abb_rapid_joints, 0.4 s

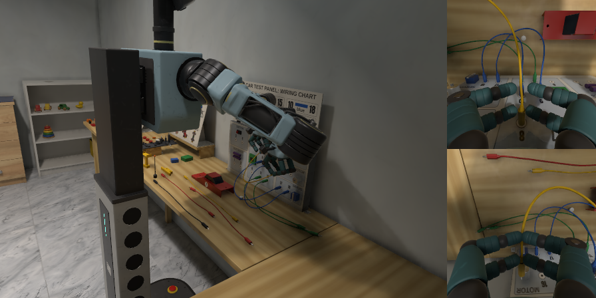R joints 42 57 -60 119 63 -92 -31, 390 -218 171, -1 0 -100, 7 100 0, 0, tips 19 -6 110, 19 8 110, -19 10 108, -19 -10 108. L joints 68 4 -80 74 65 -91 -23, 472 -50 193, 3 0 -100, 1 100 0, 13, tips 19 15 109, 19 -14 108, -19 -14 108, -19 14 108. Torso joints 757. Base. Camera -366 -887 593, 57 76 -31, 81 -59 5
T_ROB_R: MoveAbsJ [41.9,56.7,-59.7,119.0,63.2,-91.6,-30.7], vmax, fine, tool0;
T_ROB_R: g_MoveTo 0.0;
T_ROB_R: Set_thumb [18.6,-5.5,109.9];
T_ROB_R: Set_index [18.6,7.5,109.7];
T_ROB_R: Set_middle [-18.6,9.6,108.4];
T_ROB_R: Set_ring [-18.6,-9.6,108.1];
T_ROB_L: MoveAbsJ [68.0,3.5,-80.2,74.0,65.2,-90.8,-22.6], vmax, fine, tool0;
T_ROB_L: g_MoveTo 12.6;
T_ROB_L: Set_thumb [18.6,15.1,108.7];
T_ROB_L: Set_index [18.6,-13.7,108.1];
T_ROB_L: Set_middle [-18.6,-13.6,108.0];
T_ROB_L: Set_ring [-18.6,13.6,108.1];
Set_torso [757.3];
Set_base [0.0,0.0,0.0];

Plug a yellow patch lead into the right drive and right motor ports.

T_ROB_R: MoveAbsJ [43.5,44.8,-64.1,107.3,57.4,-90.1,-34.7], vmax, fine, tool0;
T_ROB_R: Set_thumb [18.6,-2.3,107.6];
T_ROB_R: Set_index [18.6,3.4,106.8];
T_ROB_R: Set_middle [-18.6,8.4,107.3];
T_ROB_R: Set_ring [-18.6,-8.6,107.2];
T_ROB_L: MoveAbsJ [68.7,7.7,-79.1,87.7,67.4,-96.2,-10.1], vmax, fine, tool0;
T_ROB_L: g_MoveTo 18.7;
T_ROB_L: Set_thumb [18.6,17.1,108.7];
T_ROB_L: Set_index [18.6,-17.7,109.1];
T_ROB_L: Set_middle [-18.6,-17.6,109.0];
T_ROB_L: Set_ring [-18.6,17.0,109.1];
